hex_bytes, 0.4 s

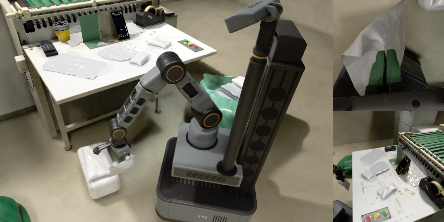R -173 919 786, 0 100 -1, -58 0 82, 2. Camera 1376, 3 62 78, 100 -4 0

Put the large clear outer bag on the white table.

8007FD63D800800800FFF
